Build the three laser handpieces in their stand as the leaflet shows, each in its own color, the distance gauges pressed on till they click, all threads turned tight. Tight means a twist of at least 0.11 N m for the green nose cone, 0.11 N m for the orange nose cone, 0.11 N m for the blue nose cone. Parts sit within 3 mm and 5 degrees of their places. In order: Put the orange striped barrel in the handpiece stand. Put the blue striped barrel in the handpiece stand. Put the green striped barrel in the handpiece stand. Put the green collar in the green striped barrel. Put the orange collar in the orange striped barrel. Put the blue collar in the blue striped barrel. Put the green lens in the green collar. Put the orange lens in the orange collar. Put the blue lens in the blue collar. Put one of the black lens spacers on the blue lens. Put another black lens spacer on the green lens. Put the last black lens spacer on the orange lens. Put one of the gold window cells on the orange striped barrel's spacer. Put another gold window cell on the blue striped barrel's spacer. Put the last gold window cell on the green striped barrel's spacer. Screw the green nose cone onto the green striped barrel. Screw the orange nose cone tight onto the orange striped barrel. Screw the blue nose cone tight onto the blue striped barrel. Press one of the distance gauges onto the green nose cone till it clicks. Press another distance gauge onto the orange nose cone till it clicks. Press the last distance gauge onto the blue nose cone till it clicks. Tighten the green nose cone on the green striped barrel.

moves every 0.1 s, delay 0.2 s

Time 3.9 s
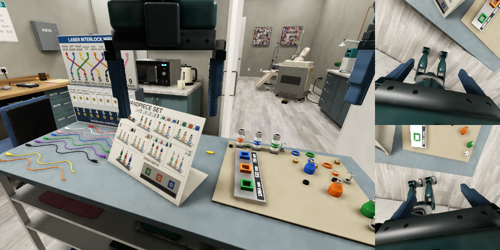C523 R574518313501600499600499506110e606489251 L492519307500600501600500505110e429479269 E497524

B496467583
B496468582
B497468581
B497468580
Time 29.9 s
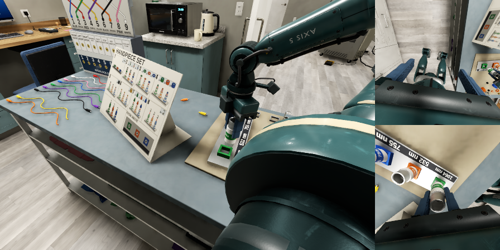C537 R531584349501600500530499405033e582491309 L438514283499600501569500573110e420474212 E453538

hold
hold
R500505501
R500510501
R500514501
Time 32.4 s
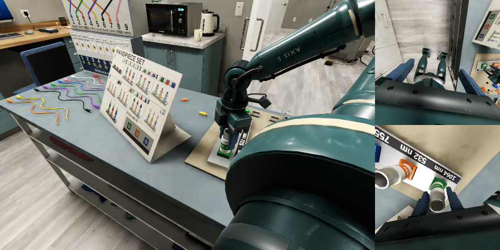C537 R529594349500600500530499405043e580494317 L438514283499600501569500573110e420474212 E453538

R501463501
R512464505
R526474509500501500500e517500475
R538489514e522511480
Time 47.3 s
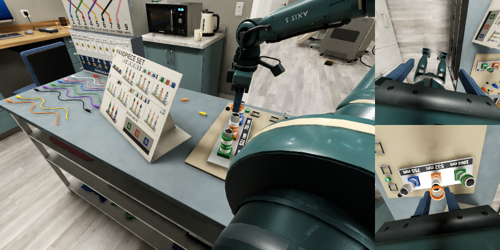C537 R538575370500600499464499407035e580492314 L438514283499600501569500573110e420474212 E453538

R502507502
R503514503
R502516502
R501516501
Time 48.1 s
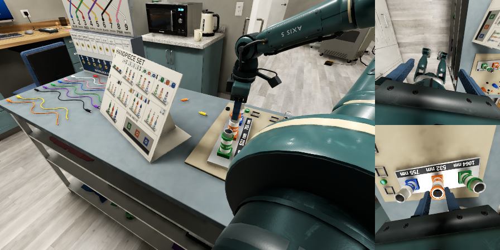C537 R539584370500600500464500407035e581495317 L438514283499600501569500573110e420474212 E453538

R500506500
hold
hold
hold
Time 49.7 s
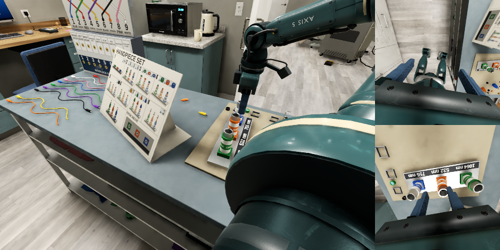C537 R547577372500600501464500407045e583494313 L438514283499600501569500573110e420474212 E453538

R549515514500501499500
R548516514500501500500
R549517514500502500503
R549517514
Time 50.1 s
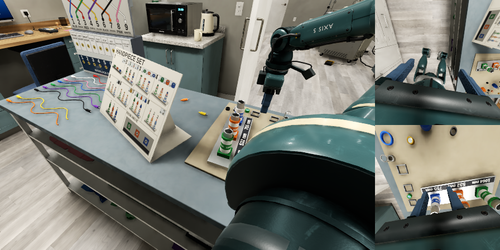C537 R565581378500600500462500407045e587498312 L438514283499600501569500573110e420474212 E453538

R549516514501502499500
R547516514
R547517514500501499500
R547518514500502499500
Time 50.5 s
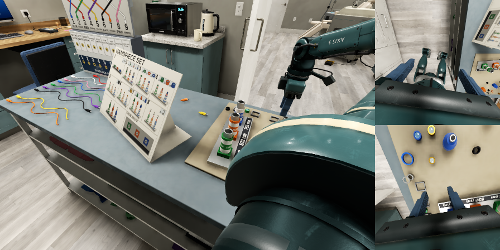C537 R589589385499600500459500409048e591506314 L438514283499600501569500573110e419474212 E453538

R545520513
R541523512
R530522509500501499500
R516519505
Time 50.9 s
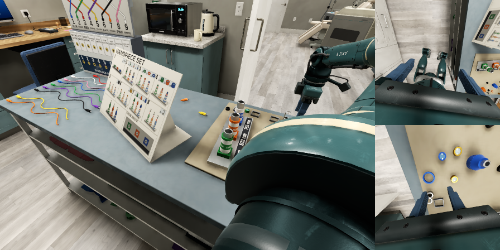C537 R609597390500600500458500409048e592517320 L438514283499600501569500573110e419474212 E453538

R507512502
R502505501
hold
hold
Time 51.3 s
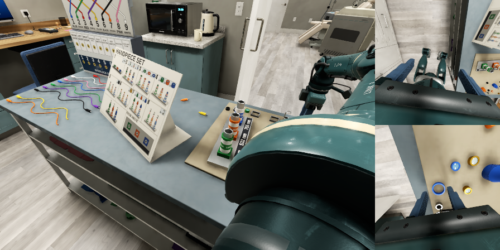C537 R616604392500600500457500410048e591527325 L438514283499600501569500573110e419474212 E453538

R499506499
R499511498
R499513498
R499510499
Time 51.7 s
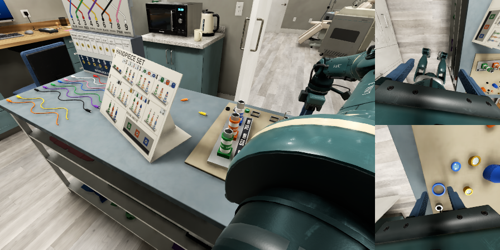C537 R616606392500600500457500410048e590527326 L438514283499600501569500573110e420474212 E453538

R499506499
hold
hold
R500500500500500500481
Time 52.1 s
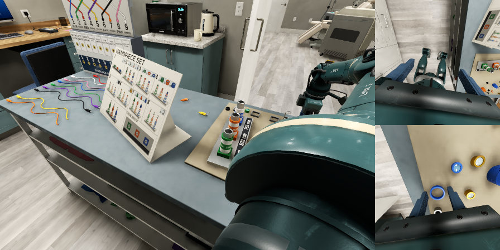C537 R615609392500600500457500410048e590528326 L438514283499600501569500573110e420474212 E453538

hold
hold
hold
R500499500
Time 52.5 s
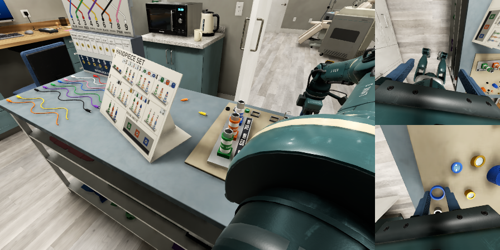C537 R615609392500600500457500410036e590528326 L438514283499600501569500573110e420474212 E453538

R500494500
R499487500
R493475500
R485467500
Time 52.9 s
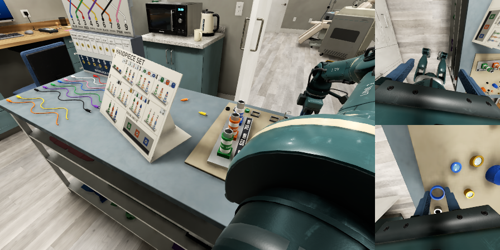C537 R615608392500600500457500410035e590527326 L438514283499600501569500573110e419474212 E453538

R474465500500501501500
R464470500500501501500
R457475499
R454481499
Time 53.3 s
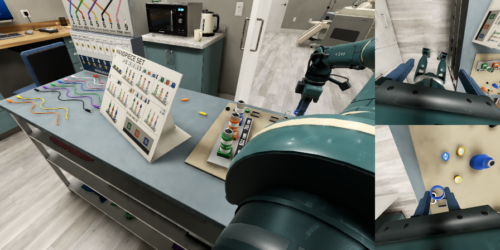C537 R607594392500600500456500410035e591519322 L438514283499600501569500573110e420474212 E453538

R452484500
R452485500500501501500
R452485500
R452485499
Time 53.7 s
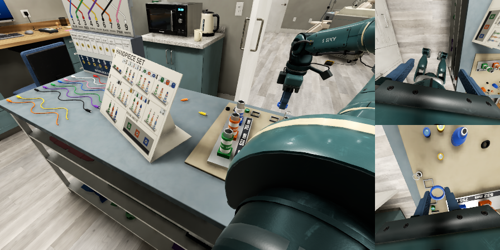C537 R586586392501600500456500410035e589510319 L438514283499600501569500573110e420474212 E453538

R452486499500501500500
R452486500
R456488500
R460490499
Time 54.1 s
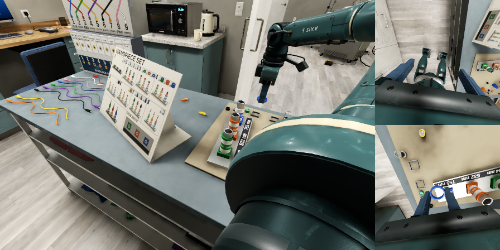C537 R565579391501600500454501411035e586506321 L438514283499600501569500573110e420474212 E453538

R470494499
R482497500500501501500
R492499500
R498500500
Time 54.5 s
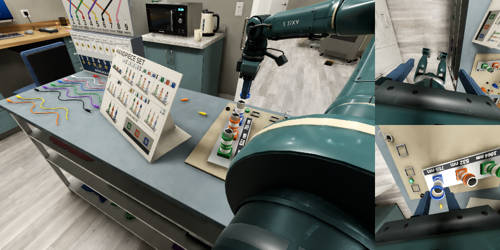C537 R550575391501600500454501411035e581505324 L438514283499600501569500573110e420474212 E453538

hold
hold
R501507502
R502514503
R502517502
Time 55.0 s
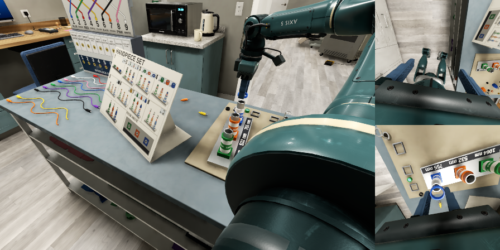C537 R549575391500600500454500411035e581505325 L438514283499600501569500573110e420474212 E453538

R501517501
R500516500
R500514500
R500513500
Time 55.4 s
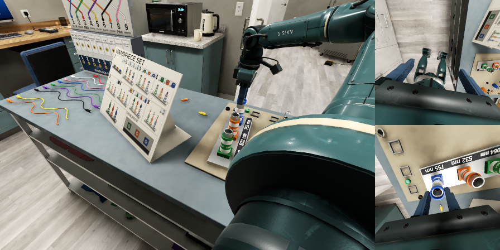C537 R549583392500600500454500411035e581508327 L438514283499600501569500573110e419474212 E453538

R500511500
R500506500
hold
hold
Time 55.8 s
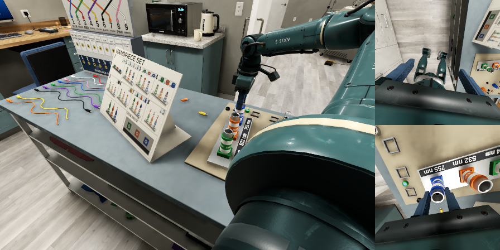C537 R549588392500600500454500411035e581510328 L438514283499600501569500573110e419474212 E453538

R500500500500500500510
hold
hold
hold
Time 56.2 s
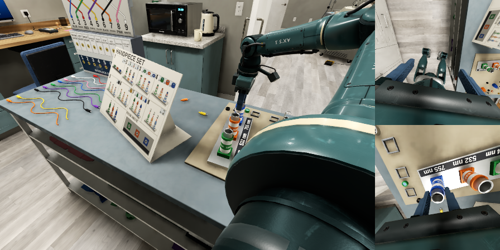C537 R549588392500600500454500411039e581510328 L438514283499600501569500573110e419474212 E453538

R500497500
R500491500
R501482502
R504473505500501500500
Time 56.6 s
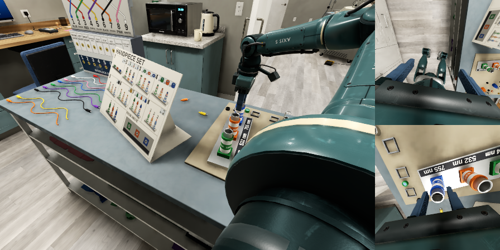C537 R549587392500600500454500411045e581510328 L438514283499600501569500573110e419474212 E453538

R510476514
R519488526500502500500
R524506533499503500500
R525517536
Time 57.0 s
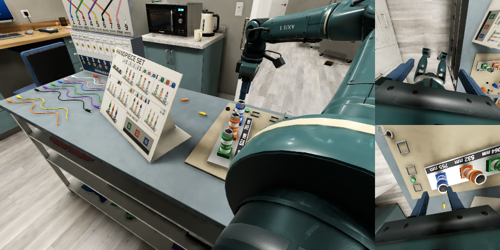C537 R553577397500600501453501412045e581508327 L438514283499600501569500573110e420474212 E453538

R523525532500502500487
R519529524501503500500
R515530519501503499500
R511534515501502499500
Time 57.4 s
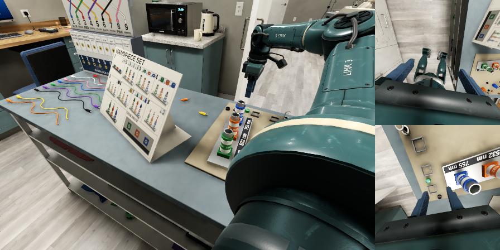C537 R563585410500600499449499414039e575518336 L438514283499600501569500573110e420474212 E453538

R507537511501502500500
R504530507
R501519503
R499509501
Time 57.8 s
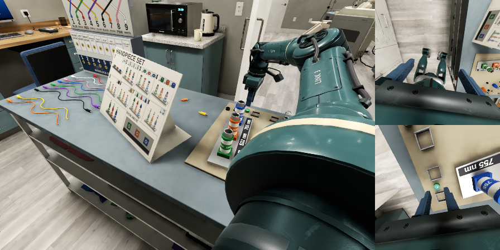C537 R567600416500600499446499416032e568526343 L438514283499600501569500573110e420474212 E453538

hold
hold
hold
hold
R500505499
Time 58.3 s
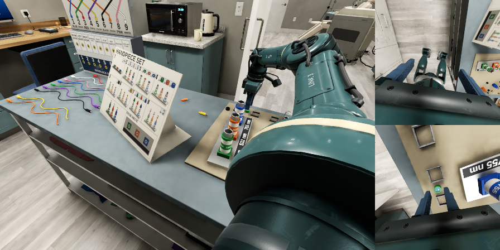C537 R567603417500600500446500416032e566528344 L438514283499600501569500573110e420474212 E453538

R500510499
R500512500
R500510501
R500505500
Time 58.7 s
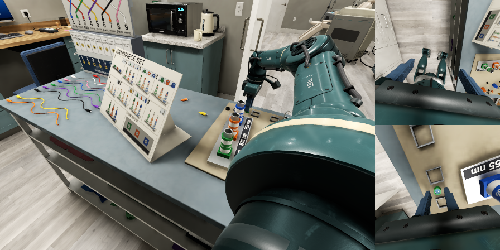C537 R567606416500600500446500416032e566529344 L438514283499600501569500573110e419474212 E453538

hold
hold
R500500500500500500481
R500501500
hold
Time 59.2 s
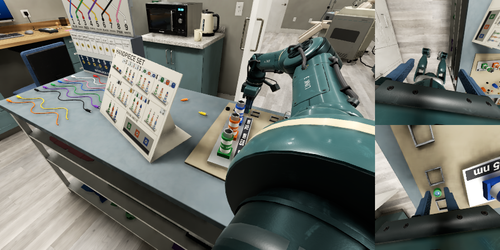C537 R567608416500600500446500416032e565530345 L438514283499600501569500573110e420474212 E453538

hold
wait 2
R500499500
R500493500500501500500
R500486500500503500500
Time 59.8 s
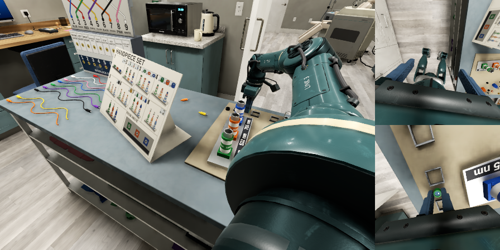C537 R567608416500600500446500416019e565530345 L438514283499600501569500573110e420474212 E453538

R499473498500508500500
R497463495500513500500
R495458490499515500500e517483487
R493460486499516500500
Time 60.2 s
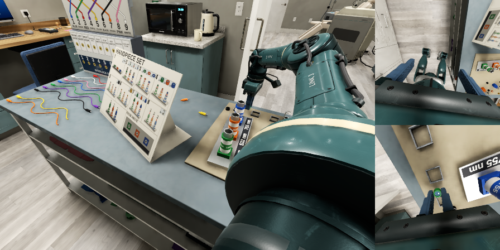C537 R567602416500600500441500419019e567527343 L438514283499600501569500573110e420474212 E453538

R490466483500515500500e517480484
R488473479500513500500e514476483
R486477474499513500500e513476481
R482482468499515500500e513474478
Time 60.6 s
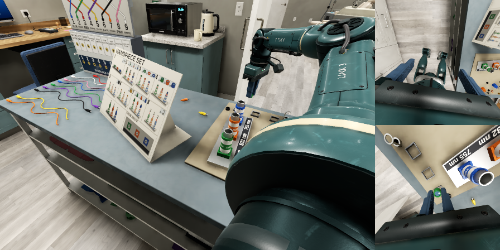C537 R564587412500600501426500433019e575519337 L438514283499600501569500573110e419474212 E453538

R478488462499517500500e511472476
R477491459500517501500e508471475
R477493457500517501500
R477494458499517501500
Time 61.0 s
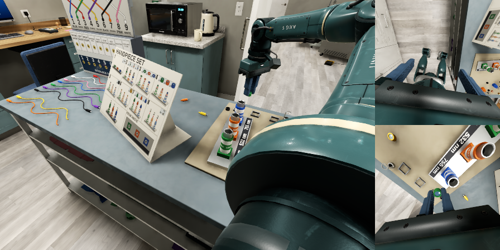C537 R556578397501600500412501453019e580508327 L438514283499600501569500573110e419474212 E453538

R476494458499518501500
R475494458499518500500
R476494459500517500500
R475494458500517501500e500484479
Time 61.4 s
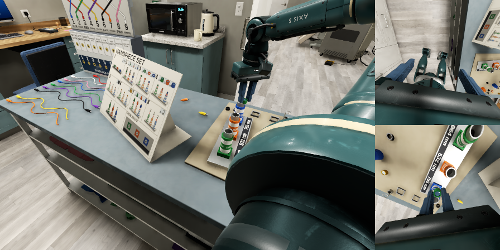C537 R548575381500600500403500475019e581495316 L438514283499600501569500573110e420474212 E453538

R476495459499517501500e509497484
R478497461499516501500e515508490
R480501465499514501500e515512495
R486504476500509500500e508508499
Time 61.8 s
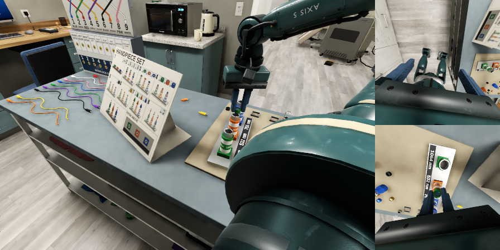C537 R536572360500600500400500504019e582489308 L438514283499600501569500573110e420474212 E453538

R492506487500504500500
R497504495
R499502499
hold
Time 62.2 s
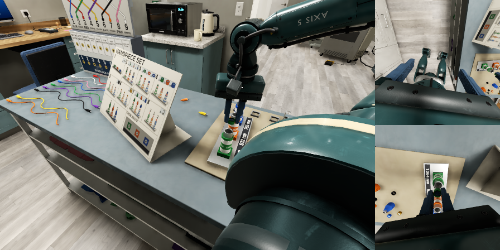C537 R530574349500600500402500519019e586492306 L438514283499600501569500573110e420474212 E453538

hold
R500506501
R500512501
R500514500
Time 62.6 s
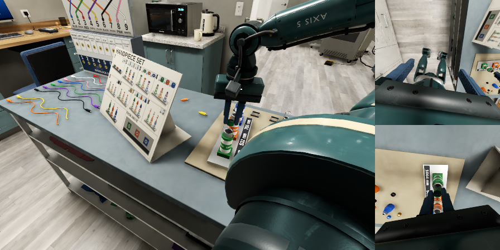C537 R530574348500600500402500519019e586492306 L438514283499600501569500573110e420474212 E453538

R500513500
R500511500
R500508500
hold
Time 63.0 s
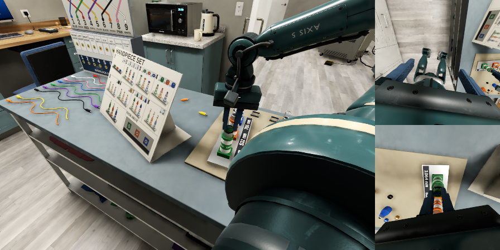C537 R530580349500600500402500519019e585493309 L438514283499600501569500573110e420474212 E453538

hold
hold
R500500500500500500510
hold
hold
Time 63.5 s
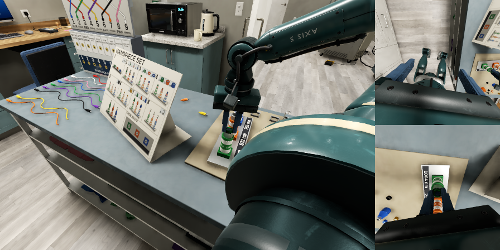C537 R530582349500600500402500519019e585494310 L438514283499600501569500573110e420474212 E453538

hold
R501497500
R502491500
R513488501
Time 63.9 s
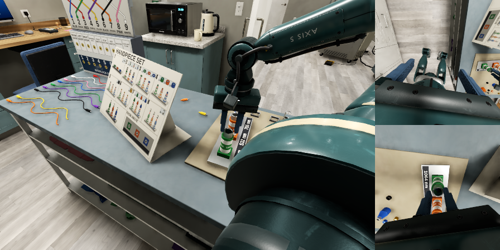C537 R530582349500600500402500519029e585494310 L438514283499600501569500573110e420474212 E453538

R530491502
R543497502500501500500
R550504502e521510472
R551509502500501499500e521514475
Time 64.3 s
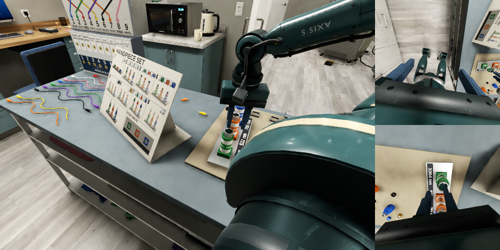C537 R534578349500600500402500519029e588492304 L438514283499600501569500573110e420474212 E453538

R551511502
R551511502500501499500
R551511502
R552512503500501499503
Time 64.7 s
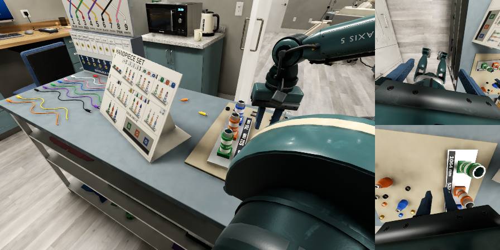C537 R558581350499600500402499520029e595497292 L438514283499600501569500573110e419474212 E453538

R552512503
R552512502500501499500
R552511502
R551511502500501499500
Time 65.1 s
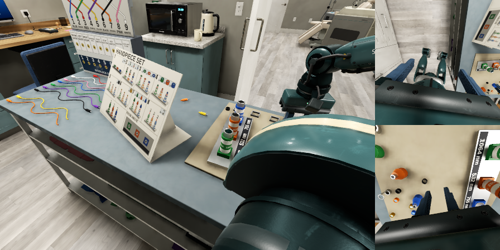C537 R580586351500600500402500522032e599499285 L438514283499600501569500573110e419474212 E453538

R550511502
R550512502500501500500e509517500
R550513502e509520502
R548516502500501499500e507519506
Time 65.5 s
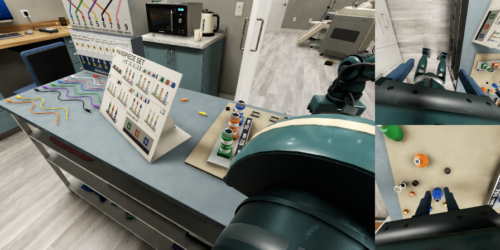C537 R603591352500600500403500523032e602504284 L438514283499600501569500573110e419474212 E453538

R543519502500501499500
R532519502
R517516501
R506511501
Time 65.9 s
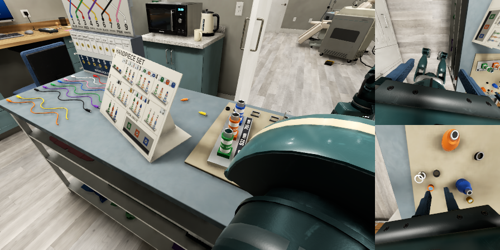C537 R623598352499600500403499524032e605513286 L438514283499600501569500573110e420474212 E453538

hold
R500501501
hold
hold
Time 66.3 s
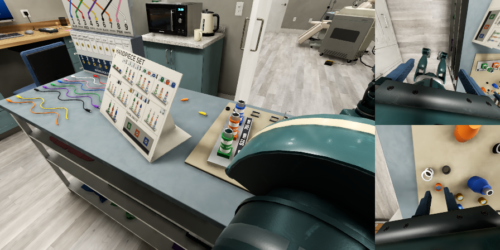C537 R628603353500600500403500524032e606516288 L438514283499600501569500573110e420474212 E453538

R498505499
R496510497
R497512497
R499510499
R499507500
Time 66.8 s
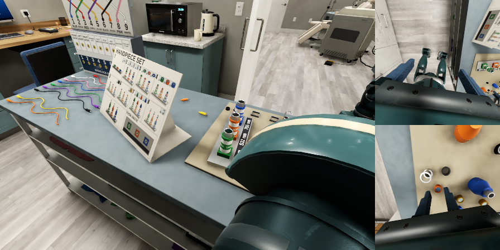C537 R627605352500600500403500524032e606517288 L438514283499600501569500573110e420474212 E453538

hold
hold
R500499500500500500482
hold
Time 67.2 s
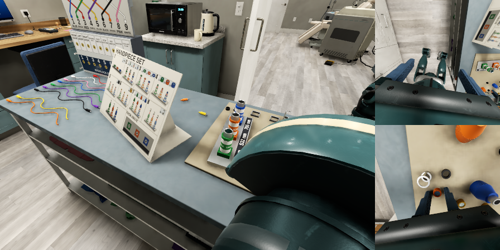C537 R627608352500600500403500524032e606518289 L438514283499600501569500573110e420474212 E453538

hold
hold
hold
R500493500
